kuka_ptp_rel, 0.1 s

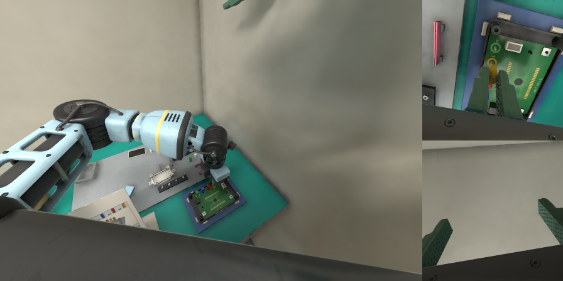R joints 161 2 -137 66 -27 19 -95, 632 54 1461, 76 56 -33, -17 -33 -93, 110. L joints 99 20 -101 106 -98 79 35, 392 37 932, 0 0 -100, -79 -62 0, 11. Torso joints 492. Base. Camera 127 11 1418, 69 9 -71, 14 -99 0

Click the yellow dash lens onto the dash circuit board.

L: PTP_REL {A1 -0.29, A2 -0.05, A3 -0.18, A4 -0.15, A5 -0.32, A6 -0.21, A7 -0.02}
L: GRIP(0.0)
